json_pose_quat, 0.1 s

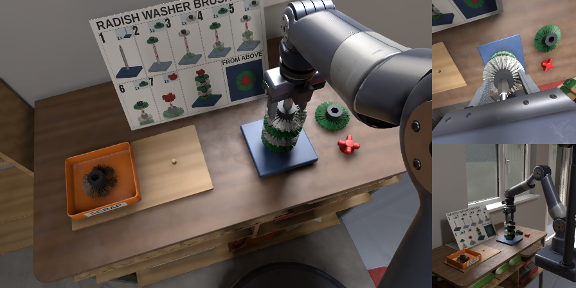R 540 -2 174, 0 0 -100, 17 -99 0, 62. Base. Camera 191 171 718, 47 -1 -88, -14 -99 -6
{"arm": {"position": [0.540, -0.002, 0.174], "rotation": [0.002, 0.996, 0.086, 0.001], "gripper": 0.062}, "base": [0.000, 0.000, 0.000]}

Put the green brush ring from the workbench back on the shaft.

{"arm": {"position": [0.539, -0.001, 0.193]}}
